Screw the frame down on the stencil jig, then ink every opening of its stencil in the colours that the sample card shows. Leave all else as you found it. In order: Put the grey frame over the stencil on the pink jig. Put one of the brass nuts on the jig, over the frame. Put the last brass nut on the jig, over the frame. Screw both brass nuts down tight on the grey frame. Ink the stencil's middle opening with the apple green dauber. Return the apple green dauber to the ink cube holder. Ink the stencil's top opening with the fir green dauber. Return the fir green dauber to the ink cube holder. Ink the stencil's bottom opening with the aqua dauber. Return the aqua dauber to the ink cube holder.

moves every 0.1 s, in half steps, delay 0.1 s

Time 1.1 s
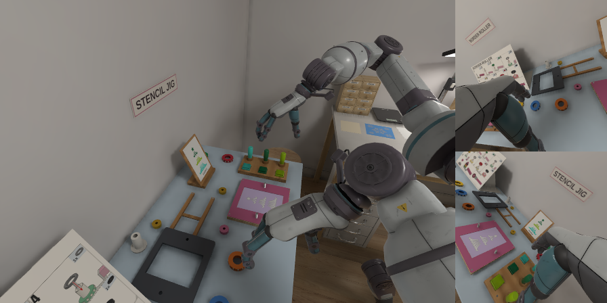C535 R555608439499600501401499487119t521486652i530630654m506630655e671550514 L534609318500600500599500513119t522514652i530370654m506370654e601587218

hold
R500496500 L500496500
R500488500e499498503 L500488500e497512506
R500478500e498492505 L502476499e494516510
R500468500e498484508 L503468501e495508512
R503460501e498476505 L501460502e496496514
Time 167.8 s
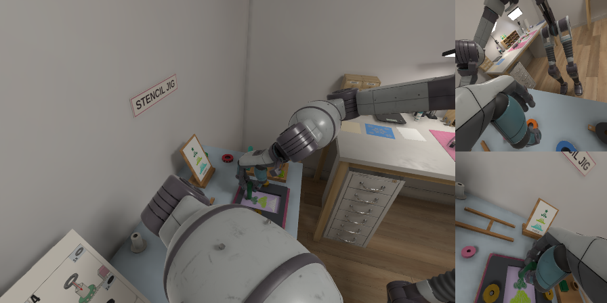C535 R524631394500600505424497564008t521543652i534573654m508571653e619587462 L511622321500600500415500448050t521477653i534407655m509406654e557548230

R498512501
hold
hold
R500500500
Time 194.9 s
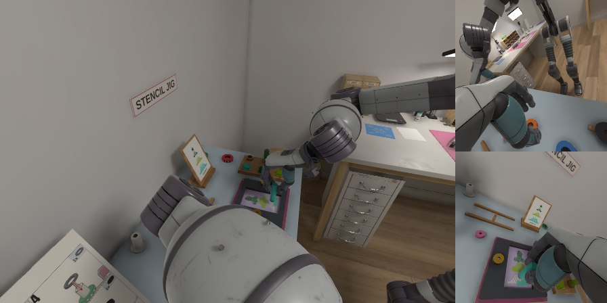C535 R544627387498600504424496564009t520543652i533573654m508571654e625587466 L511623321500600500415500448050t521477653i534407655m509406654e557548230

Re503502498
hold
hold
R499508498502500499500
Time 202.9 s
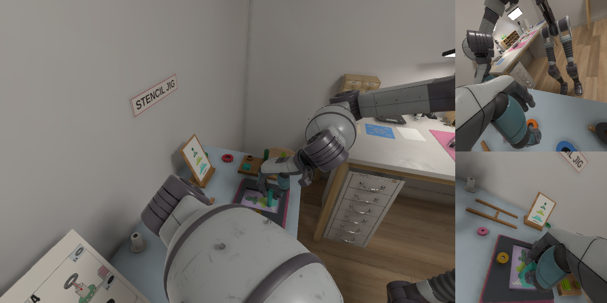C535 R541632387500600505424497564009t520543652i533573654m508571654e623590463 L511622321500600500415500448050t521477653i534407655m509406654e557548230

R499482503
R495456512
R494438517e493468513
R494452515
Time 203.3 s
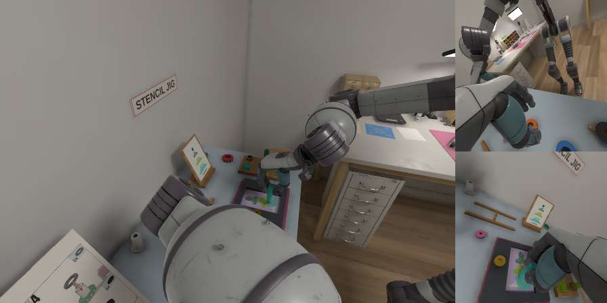C535 R540626388500600505424497564009t520543652i533573654m508571654e623589464 L511623321500600500415500448050t521477653i534407655m509406654e557548230

hold
hold
hold
R486498545
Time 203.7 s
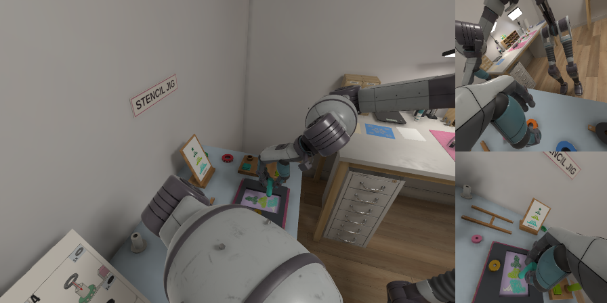C535 R540622389500600505424497564009t520543652i533573654m508571654e622585465 L511623321500600500415500448050t521477653i534407655m509406654e557548230

R473498591
R465498618e556462556
R466500615e552462549
R465502614e551464542
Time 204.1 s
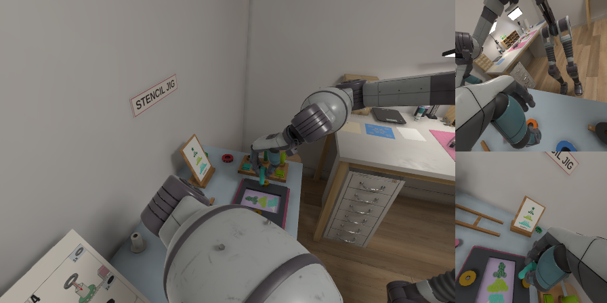C535 R535622407501600505424497564009t520543652i533573654m508571654e629581472 L511622321500600500415500448050t521477653i534407655m509406654e557548230

R465504614e548470537
R465504614e544472533
R467506608e538478527
R475518583e529488516
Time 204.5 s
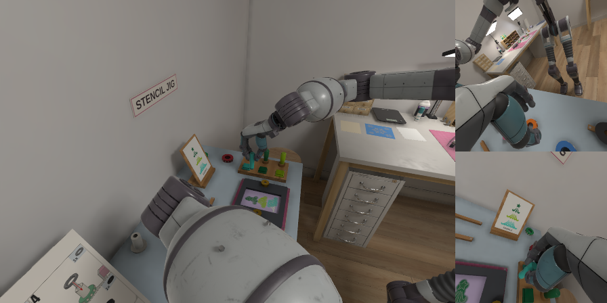C535 R527623430501600505423498564009t520543652i533573654m508571654e639575480 L511623321500600500415500448050t521477653i534407655m509406654e557548230

R487536551e520502507
R496536521e510508501
R498520505
R499510498
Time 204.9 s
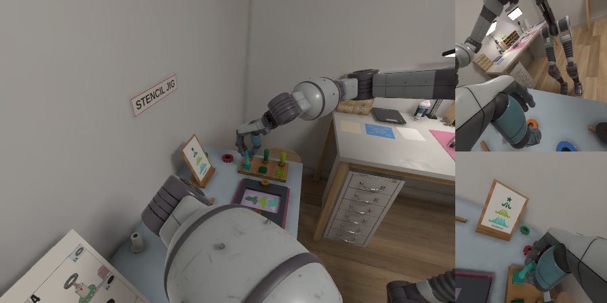C535 R525628439501600505423498564009t520543652i533573654m508571654e643574482 L511623321500600500415500448050t521477653i534407655m509406654e557548230

R501510497
R502510499
hold
R500508500
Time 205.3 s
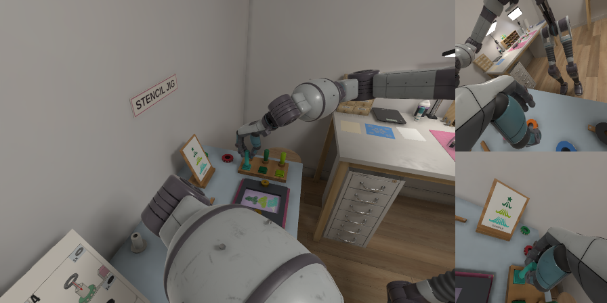C535 R525629439500600505424497564009t520543652i533573654m508571654e643574482 L511622321500600500415500448050t521477653i534407655m509406654e557548230

hold
R500504500
R500498500
R500492500
R501484497
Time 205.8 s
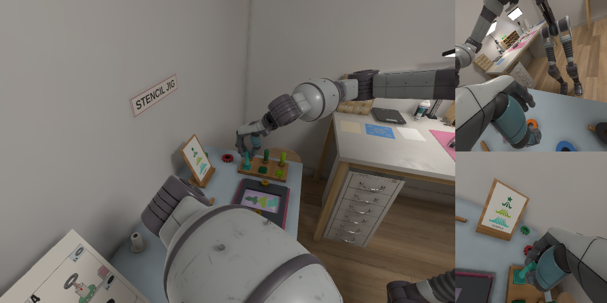C535 R525629439500600505424497564009t520543652i533573654m508571654e643574482 L511623321500600500415500448050t521477653i534407655m509406654e557548230

R507472480
R513464458
R523472430
R530488410e470512483
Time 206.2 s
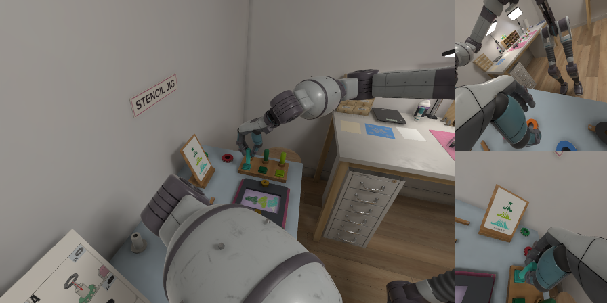C535 R526624435500600505423497564009t520543652i533573654m508571654e642574481 L511622321500600500415500448050t521477653i534407655m509406654e557548230

R533498399e463518475
R533498399e458522471
R534498396e455528465
R535500398e453530462
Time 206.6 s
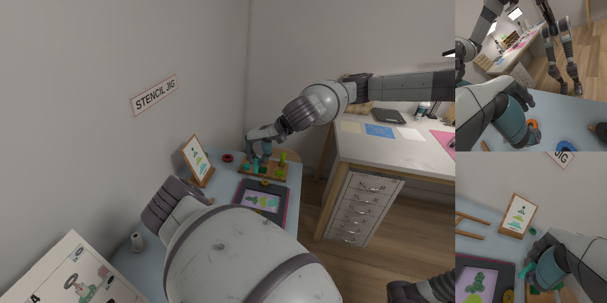C535 R532622416500600505424497564009t520543652i533573654m508571654e635577477 L511622321500600500415500448050t521477653i534407655m509406654e557547230

R533496399e451530457
R534500401e449530453
R530512410e455534452
R524524425e465534458
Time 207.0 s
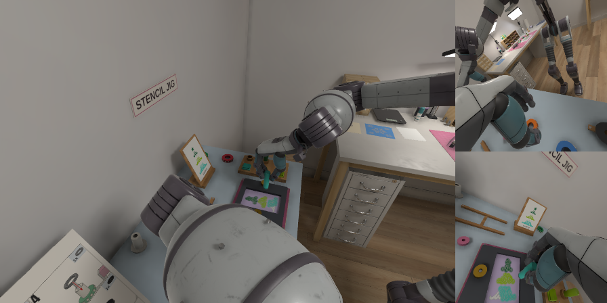C535 R540622395500600505424497564009t520543652i533573654m508571654e626583469 L511622321500600500415500448050t521477653i534407655m509406654e557548230

R516538454e484528472
R508544482e500522488
R502532499e505512497
Re504504500
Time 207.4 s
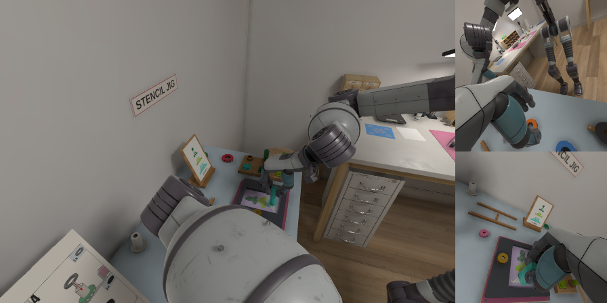C535 R543628384500600505424497565009t520543652i533573654m508571654e622589463 L511622321500600500415500448050t521477653i534407655m509406654e557548230

hold
hold
R500508500
R498512501
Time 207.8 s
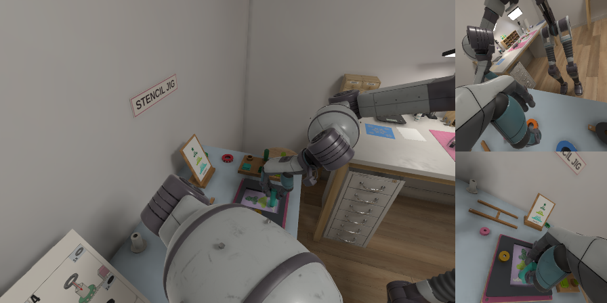C535 R543630385500600505424497564009t520543652i533573654m508571654e622590463 L511622321500600500415500448050t521477653i534407655m509406654e557548230

R498514501
R500512500
Rt505520493
hold
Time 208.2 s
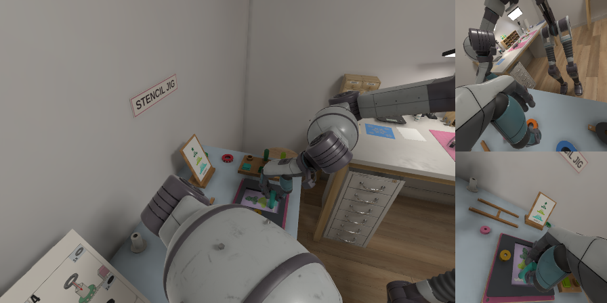C535 R543632385500600505424497564009t520543652i533573654m508571654e623591462 L511622321500600500415500448050t521477653i534407655m509406654e557548230

R500500500
R500496500
R500500500
R500506500
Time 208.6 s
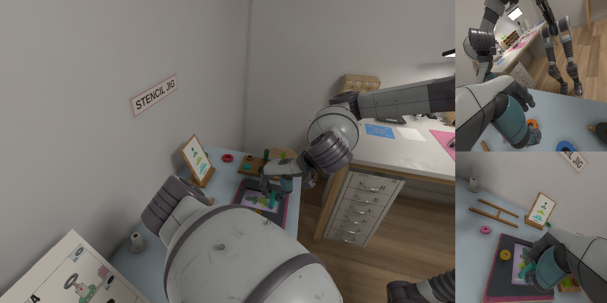C535 R543632385500600505424497564009t521543652i533573654m508571654e623591462 L511623321500600500415500448050t521477653i534407655m509406654e557548230

hold
hold
R500496500
R503486501
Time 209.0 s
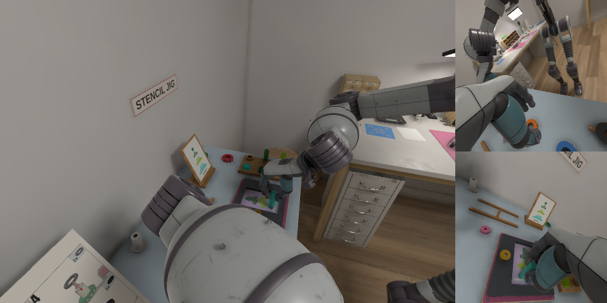C535 R543632385500600505424497564009t521543652i533573654m508571653e623591462 L511622321500600500415500448050t521477653i534407655m509406654e557548230

R511486503
R518492504
R515504503
R507510501
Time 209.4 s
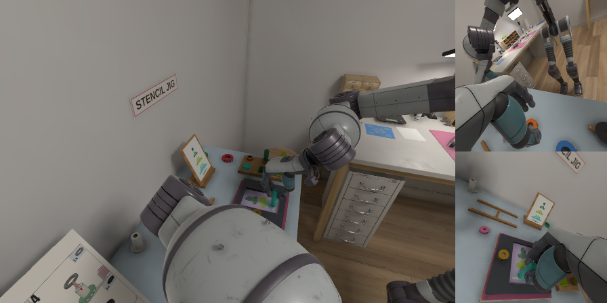C535 R545630385500600505424497564009t521543652i533573654m508571654e624590463 L511622321500600500415500448050t521477653i534407655m509406654e557548230

R500514500e501500502
R500514500e498498501
hold
hold
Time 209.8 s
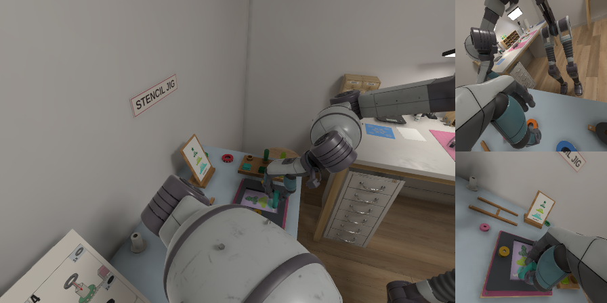C535 R545632385500600505424497564009t521543652i533573654m508571653e624590464 L511623321500600500415500448050t521477653i534407655m509406654e557548230

R500500500
R500496500
R500500500
R500506500
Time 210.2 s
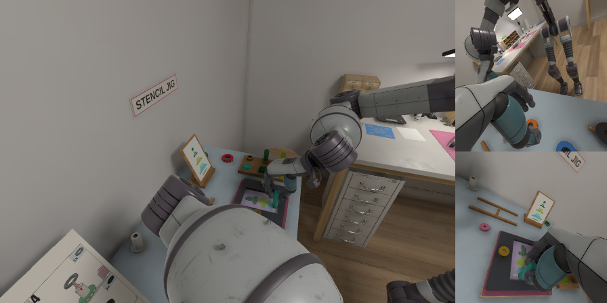C535 R546632385500600505424497564009t521543652i533573654m508571654e624590464 L511622321500600500415500448050t521477653i534407655m509406654e557548230

hold
hold
R500496500t503520493i497483493
R497486499
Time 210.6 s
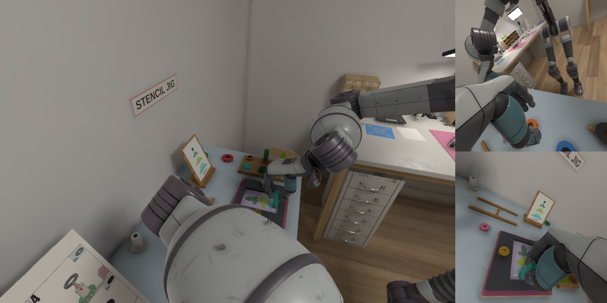C535 R546632385500600505424497564009t521543652i533573654m508571653e624590464 L511622321500600500415500448050t521477653i534407655m509406654e557548230

R495486491
R493492483
R494504485
R496510493
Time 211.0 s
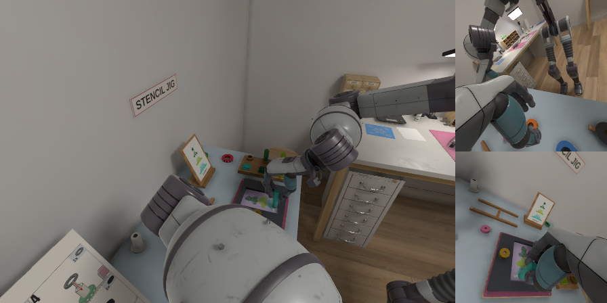C535 R545630384500600505424497564009t520543652i533573654m508571654e623591463 L511622321500600500415500448050t521477653i534407655m509406654e557548230

R500514500
R501512502
hold
hold
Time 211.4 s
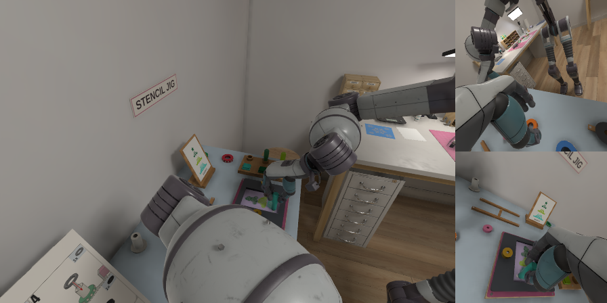C535 R544632383500600505424497565009t520543652i533573654m508571654e622592462 L511622321500600500415500448050t521477653i534407655m509406654e557548230

R500500500
R500496500
R500500500
R500508500
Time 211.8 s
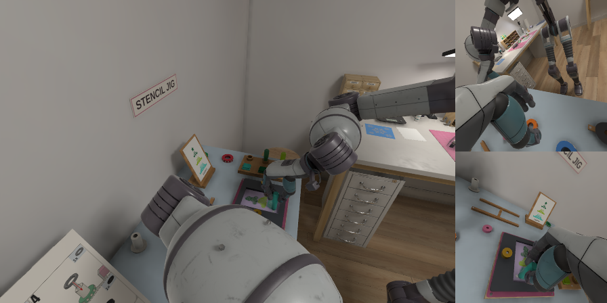C535 R544632383500600505424497564009t520543652i533573654m508571654e622592462 L511623321500600500415500448050t521477653i534407655m509406654e557548230

hold
hold
R499496498
R499486498e493490499
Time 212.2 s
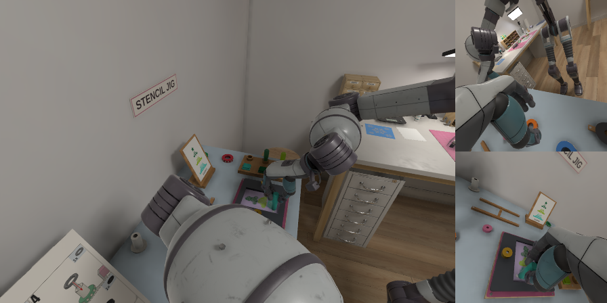C535 R544632383500600505424497564009t520543652i533573654m508571654e623592462 L511622321500600500415500448050t521477653i534407655m509406654e557548230

R497486490e488492495
R496492484e485498490
R497504486
R497510495
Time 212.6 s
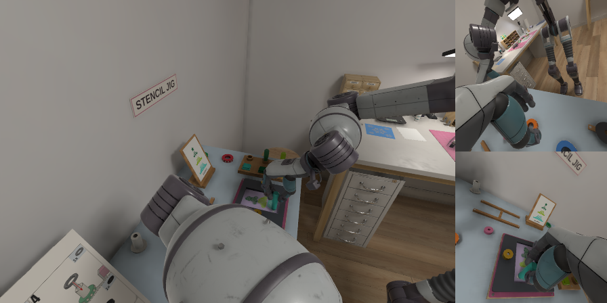C535 R544630381500600505424497564009t520543652i533573654m508571654e620591461 L511622321500600500415500448050t521477653i534407655m509406654e557548230

R500514500
R501512502
R501508502
R500504500
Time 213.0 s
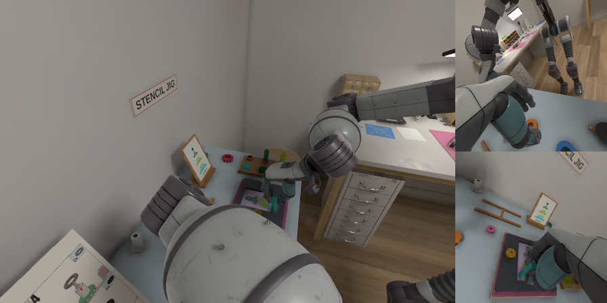C535 R544632381500600505424497564009t520543652i533573654m508571654e620592460 L511622321500600500415500448050t521477653i534407655m509406654e557548230

R500500500
R500496500
R500500500
R500506500
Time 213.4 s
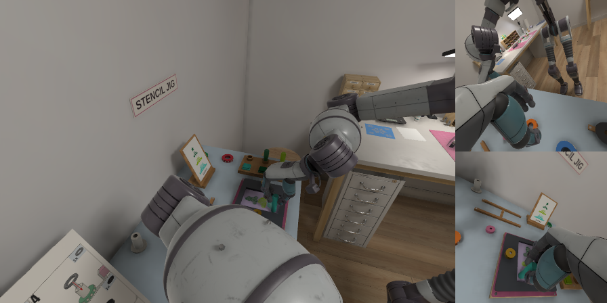C535 R544632381500600505424497564009t520543652i533573654m508571654e621592460 L511623321500600500415500448050t521477653i534407655m509406654e557548230

hold
hold
R500496500
R500484500
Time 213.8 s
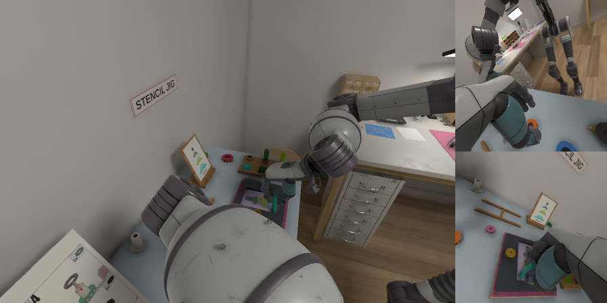C535 R544632381500600505424497564009t520543652i533573654m508571654e621592460 L511622321500600500415500448050t521477653i534407655m509406654e557548230

R497464504
R498450513e494474510
R496454534e509468525
R497470557e529468539
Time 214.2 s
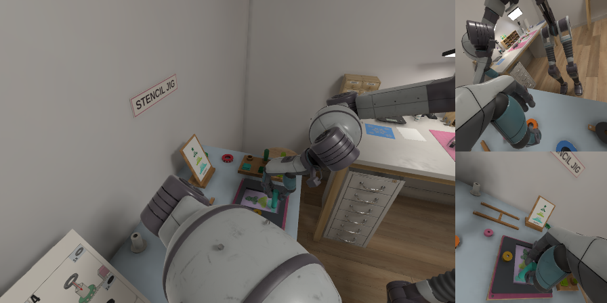C535 R543626382500600505424497564009t520543652i533573654m508571654e620590461 L511622321500600500415500448050t521477653i534407655m509406654e557548230

R497486573e542472546
R495490574e544472546
R496492562e538476536
R498492545e528482526
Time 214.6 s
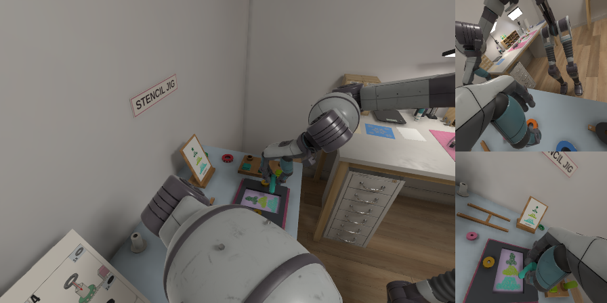C535 R543622395500600505424497564009t520543652i533573654m508571654e627584469 L511623321500600500415500448050t521477653i534407655m509406654e557548230

R498496522e517490514
R499500507
hold
hold
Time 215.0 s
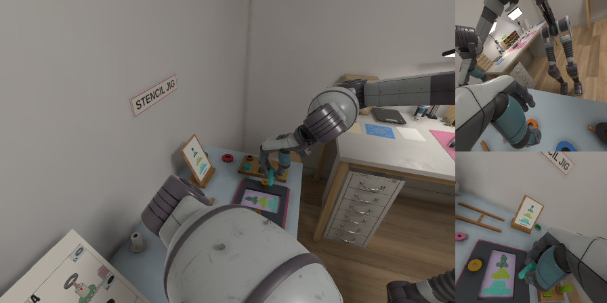C535 R543620401500600505424497564009t520543652i533573654m508571654e631581473 L511622321500600500415500448050t521477653i534407655m509406654e557548230

hold
hold
hold
R502500499
hold
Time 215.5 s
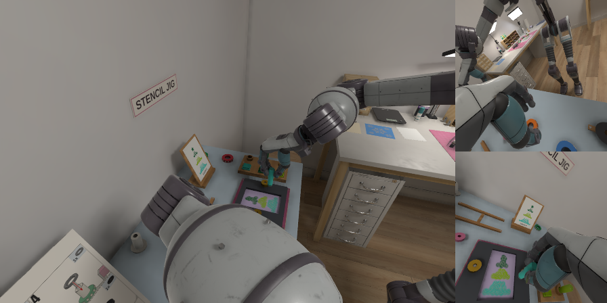C535 R543620401500600505424497564009t520543652i533573654m508571654e631581473 L511622321500600500415500448050t521477653i534407655m509406654e557548230

hold
hold
R492500530
R484500562
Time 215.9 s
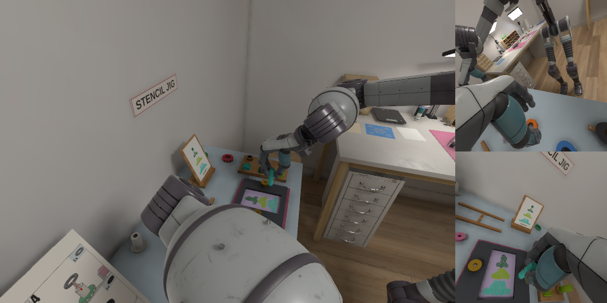C535 R543620401500600505423497564009t520543652i533573654m508571654e631581473 L511622321500600500415500448050t521477653i534407655m509406654e557548230

R478500592
R475500603e552464540
R474500609e551462538
R474500609e548466533
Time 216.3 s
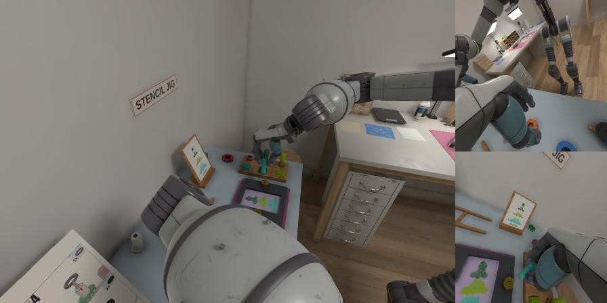C535 R538620419501600505424497564009t520543652i533573654m508571654e639576479 L511622321500600500415500448050t521477653i534407655m509406654e557548230

R473500607e545470527
R473500607e540472523
R473504607e536476519
R477512598e531484515
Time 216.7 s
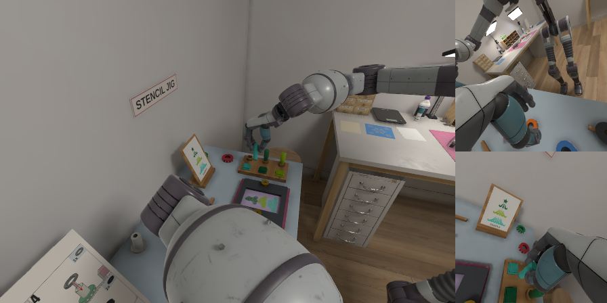C535 R532620441501600505423498564009t520543652i533573654m508571654e648570485 L511622321500600500415500448050t521477653i534407655m509406654e557548230

R484528566e520496507
R493540533
R499532510
R499512503
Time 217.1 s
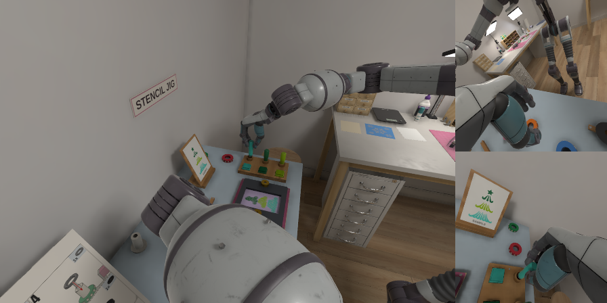C535 R530627454501600505423498564009t520543652i533573654m508571654e653568487 L511623321500600500415500448050t521477653i534407655m509406654e557548230

hold
hold
R500502500
R498504501
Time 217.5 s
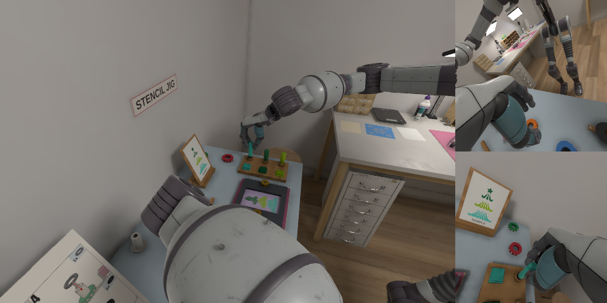C535 R530627454500600505423497564009t520543652i533573654m508571654e653569487 L511622321500600500415500448050t521477653i534407655m509406654e557548230

R498506501
R500508500
R502508499
R502508499
